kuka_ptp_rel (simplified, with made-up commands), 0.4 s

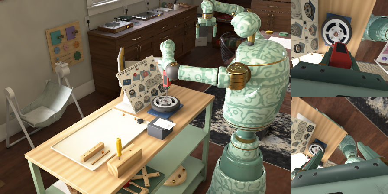R joints 141 54 -108 100 -110 133 -135, 408 -300 449, 0 0 -100, -74 -67 0, 110. L joints 94 15 -81 78 128 -121 5, 521 60 254, 0 1 -100, -99 15 0, 42. Torso joints 387. Base. Camera -261 1604 1050, 46 -75 -47, -86 -51 -3

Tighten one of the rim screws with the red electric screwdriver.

R: PTP_REL {A1 -0.01, A2 -0.05, A3 0.02, A4 -0.01, A5 0.01, A6 0.00, A7 0.04}
L: PTP_REL {A1 -0.61, A2 0.15, A3 0.07, A4 0.06, A5 -0.75, A6 0.36, A7 -0.38}
L: GRIP(31.6)
